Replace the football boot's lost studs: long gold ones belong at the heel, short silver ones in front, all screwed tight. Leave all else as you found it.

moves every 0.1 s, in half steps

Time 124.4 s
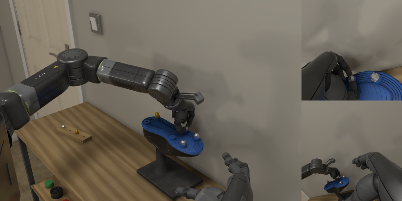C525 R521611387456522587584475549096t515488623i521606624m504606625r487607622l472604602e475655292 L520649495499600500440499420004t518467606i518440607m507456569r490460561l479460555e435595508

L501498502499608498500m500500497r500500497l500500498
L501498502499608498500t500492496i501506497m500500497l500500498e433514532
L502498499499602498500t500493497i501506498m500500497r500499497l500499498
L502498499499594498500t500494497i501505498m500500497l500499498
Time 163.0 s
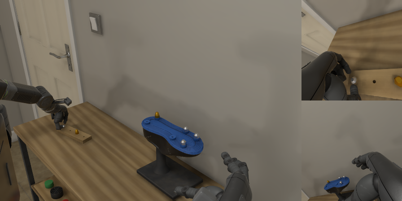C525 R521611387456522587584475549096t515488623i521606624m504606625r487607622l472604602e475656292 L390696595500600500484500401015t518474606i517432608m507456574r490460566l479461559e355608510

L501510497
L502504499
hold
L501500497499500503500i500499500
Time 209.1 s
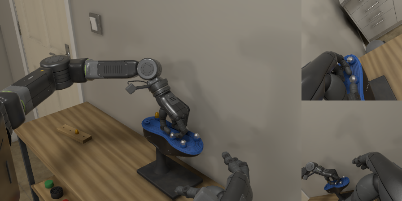C525 R521611387456522587584475549096t515488623i521606624m504606625r487607622l472604602e474655292 L510649486499600501422499563010t518471607i518435607m507456568r490458559l477459554e418602516

L497498499499406498500m500500506r500500504l501501503
L499498498499410498500m500500505r499500503
L497498499499412498500r500500502l500500502
L496498499500410500500r500500502
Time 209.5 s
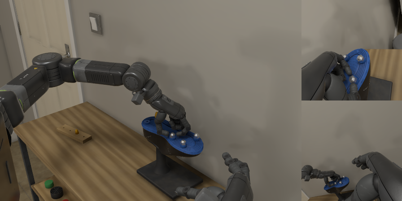C525 R521611387456522587584475549096t515488623i521606624m504606625r487607622l472604602e474655293 L509649486500600500400500506011t518471606i518435607m507456573r490458563l478460557e412600517

L496496499500406500500
L497496499500400500500r500501501l501500501
Re502500499 L499498498502392499500r500501501e565482479
L497500499502386499500
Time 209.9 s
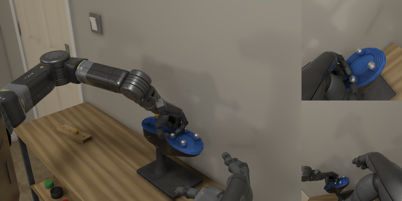C525 R521611387456522587584475549096t515488623i521606624m504606625r487607622l472604602e474655293 L509649486500600500420500440011t518471606i518435607m507456574r490459565l479460559e419598515

L497500497502382499500r500501501l500501501
L497500497501382502500e599488450
L496502495501380502500e598482442
Re502500499 L496500495501392502500e583468441
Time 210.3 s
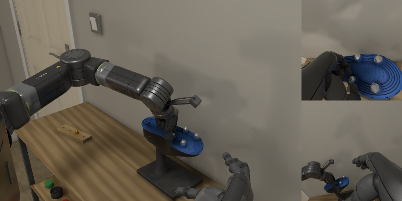C525 R521611387456522587584475549096t515488623i521606624m504606625r487607622l472604602e475655292 L509650486501600500488500401011t518472606i518435607m507456574r490460566l478461560e437595506

L496498495501410502500i499500500e566458442
L497496497501436502500e544464457
L496496499501468502500
hold
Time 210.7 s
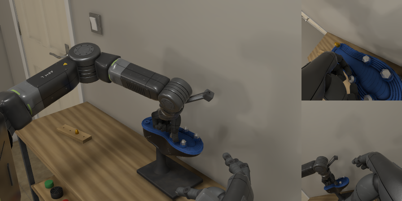C525 R521611387456522587584475549096t515488623i521606624m504606625r487607622l472604602e475656292 L508649485500600501525500403011t518472606i518435607m507456574r490460566l478461560e447589498

hold
hold
L500498500500502500500t500497500i500502500e501494497
L500498500500504500500t500499500i500501500e501486496
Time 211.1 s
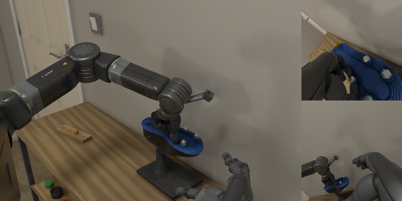C525 R521611387456522587584475549096t515488623i521606624m504606625r487607622l472604602e475656292 L508650486500600500524500403010t518470607i518436608m507456574r490460566l478461560e447588498

L498498501500504500500t500496499i500504499m500500499r500500499l501500499e499482496
L497500499500506500500t500496500i501504500m500500501r500500501l501500500e496486499
L497498499500508500500t500498499i500502499m499500500r500499500e497488499
L498498501500516500500t501495497i501504498m500500498r500499498l500499498e491494505
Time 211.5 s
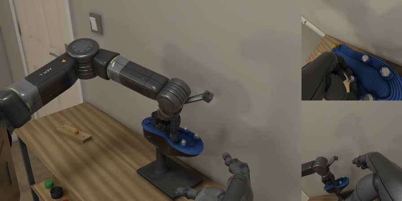C525 R521612387456522587584475549096t515488623i521606624m504606625r487607622l472604602e475655292 L508650485500600501519501402006t518468606i518439607m506456574r490460566l479461559e446585497

L499498503500546500500t501493496i501506497m500500497r500500497l500500497
L498498505500582500500m500500497r500500497
L498496505500604500500t500491497i501507498m500500497r500500497l501500498
L499498504500610500500i501507497m500500497r500500497l501499498
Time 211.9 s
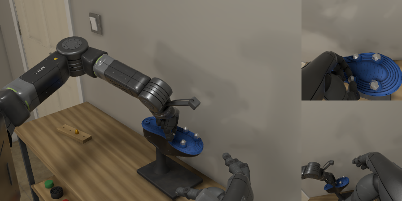C525 R521611387456522587584475549096t515488623i521606624m504606625r487607622l472604602e475655292 L509650486500600500464500407004t518467606i518441607m506456570r490459562l479461556e437585504

L499498504500608500500m500500497r500500497l501499498
L499498503499608498500t500492496i501506497m500500497r500500497l500500498
L501498502499610498500t500493497i501505498m500500497l500500498e414524539
L501498502500608500500t500494497m500500497r500499497l500500498
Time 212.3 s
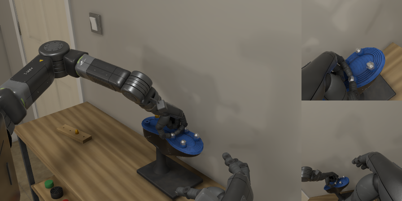C525 R521611387456522587584475549096t515488623i521606624m504606625r487607622l472604602e475655292 L509650486499600500410500457004t518467606i518440607m506456566r490460559l479460553e420590514

L501498502500600500500t500495498i501504499m500500497l500499498
L501498502499590498500
L500498500497586499500t500496499i500503499m500499498r499499499
L500498500497582499500t500497499m500499500l500499499
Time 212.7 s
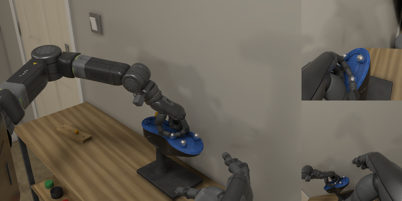C525 R521611387456522587584475549096t515488623i521606624m504606625r487607622l472604602e475655292 L509650486499600501402499518004t518467606i518440608m506455563r490458557l479459552e412594516

L502498499499582498500t500498499i500502499l500499500
Re499500498 L502498499499576498500m500500502r500500501l500500501e521530499
L501498497497570499500m500501502r500500502
L499498498498550501500m500501503l501501502
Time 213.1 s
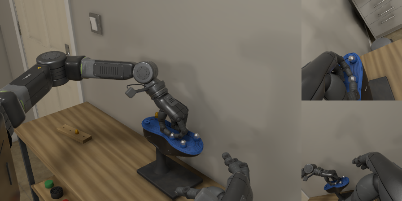C525 R521611387456522587584475549096t515488623i521606624m504606625r487607622l472604602e475655292 L510650486500600500422500563004t518467606i518440607m506456565r490458558l478459552e416598516

hold
L499498498500506500500
Lt500497499i501503499
Lm500500499
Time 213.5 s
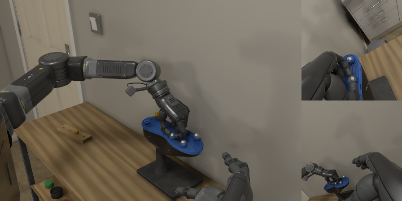C525 R521611387456522587584475549096t515488623i521606624m504606625r487607622l472604602e475655292 L510650486500600500426500567004t518467606i518440607m506456567r490458559l479460554e418599516

Lt499498499i500502499
L497498499500498500500t500499500i500501500m500500499
L498498501500492500500t500501500i499499500m500500501
L498494501500484500500t500502500i500498500m500500501
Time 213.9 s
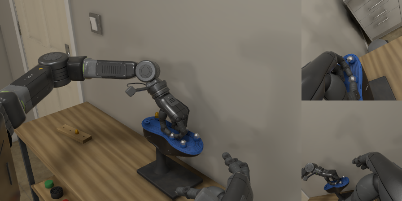C525 R521611387456522587584475549096t515488623i521606624m504606625r487607622l472604602e475655292 L510650486500600500424500564005t518468607i518439608m506456566r490458559l479460554e417599516

L498494501500470500500t500503500i500497500
L497494499500446500500t500503500i500497500
L496498499500428500500i500497500m500500501r500500501l500500501
L496498499500420500500i499498500m500500504r500500502l500501502
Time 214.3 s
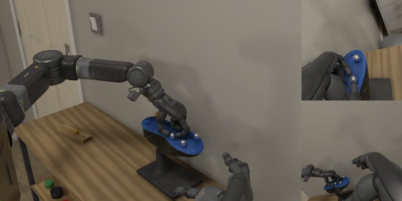C525 R521611387456522587584475549096t515488623i521606624m504606625r487607622l472604602e475655292 L509649487500600500405499531010t518471606i518436608m506456567r490458559l479460554e413598517

L497500499499416498500t499501500m500500506r500499503l500502503
L497498497499416498500r500499503l501502503
L497498497500422500500m500500504r500500502l501501503
L497496499500428500500r500500502
